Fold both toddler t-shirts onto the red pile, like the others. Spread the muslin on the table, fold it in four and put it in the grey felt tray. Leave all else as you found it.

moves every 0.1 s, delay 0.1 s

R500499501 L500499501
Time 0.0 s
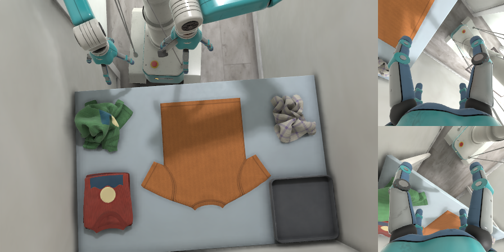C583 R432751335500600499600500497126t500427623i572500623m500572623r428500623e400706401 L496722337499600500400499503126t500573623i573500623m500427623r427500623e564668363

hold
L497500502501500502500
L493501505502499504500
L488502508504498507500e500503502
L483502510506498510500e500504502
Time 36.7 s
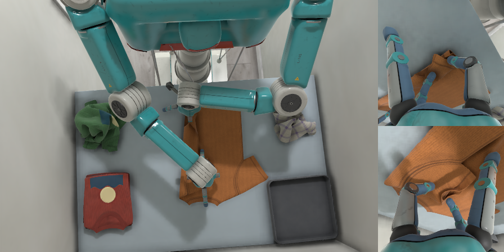C583 R513776238509599490599492508036t500475623i591500613m500524623r404500609e456717294 L498777300500600500493500600036t500525623i590500614m500476623r404500609e571720299

Rt500501500i504500497r499500499 Lt500494498i505500496m500508497r502500502
Lt500490496i502500499m500514494r505500504
Li496500503m500513494
Ri503500497 Lt500496499i494500505m500506498r505500504
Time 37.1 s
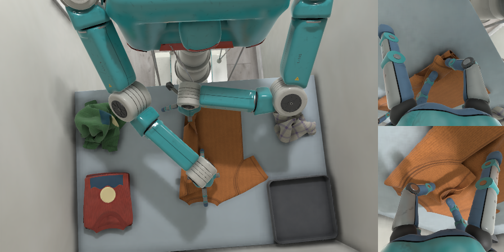C583 R513776238509599490599492508034t500476623i593500611m500524623r405500610e456717294 L498777300500600500493500600017t500516620i592500612m500486618r408500611e571720299

R501498501i503500497 L501498501t500501501i495500504m500499502r505500504
R502496501 L503497501t500503502i496500503m500496503r505500504
R504493501 L506495501i499500500m500496503r506500504
R505491502 L509494501t500502501i502500498m500497502r503500502e509496496
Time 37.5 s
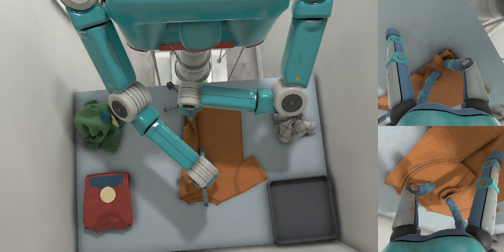C583 R513775238509599490599492508034t500476623i593500611m500524623r405500610e456717294 L499776300500600500493500600018t500517621i588500616m500486620r412500615e571720299

R505489503 L511493501t500506502i507500495m500491503r491500493
R505488504 L511492501i509500493
R504488504 L510491501
R504489505 L509490501
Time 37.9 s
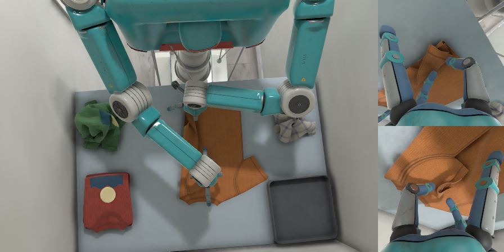C583 R516770240509599489599492508034t500476623i593500611m500524623r405500610e457716294 L504773300500600500493500600032t500523623i595500610m500478623r405500610e577719298

R503489506 L509490501
R503489507 L509490500
R502490507 L509490500
R502490507 L508490500
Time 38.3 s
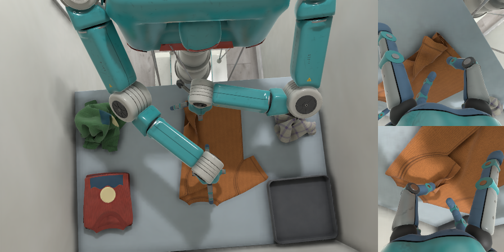C583 R517767242509599489599492508034t500476623i593500611m500524623r405500610e456717294 L508770300500600500493500600034t500523623i596500609m500477623r404500609e580717297

R501491507 L507490499
R501492506 L506491499
R500494505 L504493500
R500496503 L502495500
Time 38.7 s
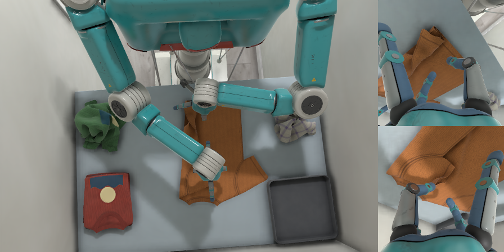C583 R518763244509599489599492508034t500476623i593500611m500524623r405500610e456718294 L511766300500600500493500600034t500523623i596500609m500477623r404500609e583716296

R500498502
hold
hold
hold
R499499501 L499499501500503500500
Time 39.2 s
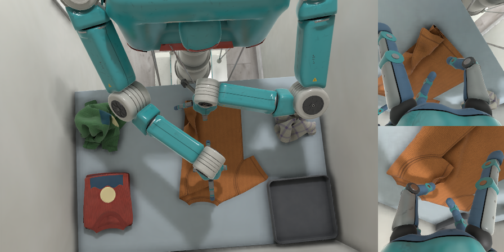C583 R518763245509599490599492508034t500476623i593500611m500524623r405500610e455718295 L511766299500600500493500600034t500523623i596500609m500477623r404500609e583715296

R497499502 L498500501500505500500
R495499502501500501500 L496500501500508500500
R494498503 L494500502500511500500
R493498503 L494500502500514500500
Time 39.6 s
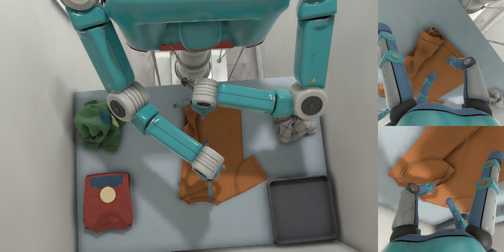C583 R516763245508599490599493508034t500476623i593500611m500524623r405500610e454719295 L509766300500600500504500600034t500523623i596500609m500477623r404500609e582714295

R492499504501500501500 L494500501500515500500
R491499504 L493500501500516500500
R492499504501500501500 L493500502500516500500
R492499504501500501500 L493500502500515500500
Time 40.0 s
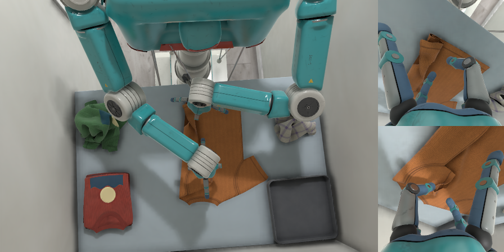C583 R512763247507599492600494507034t500476623i593500611m500524623r405500610e451720295 L506767300500600500528500596034t500523623i596500609m500477623r404500609e579712293

R492498505501500501500 L494500501500515500500
R492498504501500501500 L494500501500516500500
R491499504 L494500502500516500500
R491499504501500501500 L494500501500515500500
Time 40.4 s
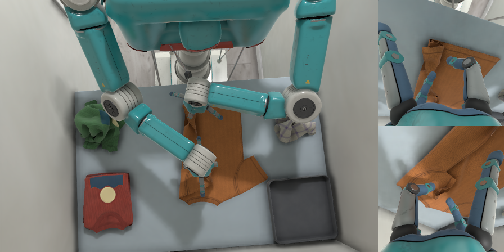C583 R508763248505600493600495507034t500476623i593500611m500524623r405500610e448722296 L504767300500600500549500587034t500523623i596500609m500477623r404500609e576710292

R492499504502500501500 L494501501500515500500
R492499504 L494501502500516500500
R491499504 L494500502500516500500
R491499505501500501500 L494500501500515500500
